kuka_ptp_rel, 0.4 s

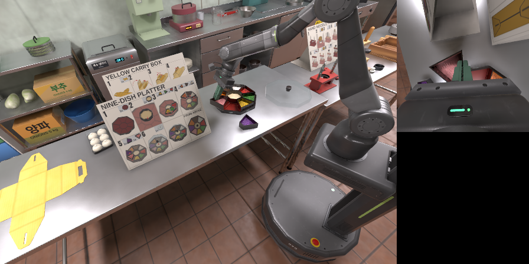R joints -12 42 72 22 53 -62, 651 135 114, 18 35 -92, 89 -46 0, 2. Torso joints 421. Base. Camera 208 771 670, 47 -50 -72, -78 -63 -7

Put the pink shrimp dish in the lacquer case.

PTP_REL {A1 6.23, A2 2.02, A3 -2.69, A4 2.34, A5 11.30, A6 -27.46}
GRIP(0.0)
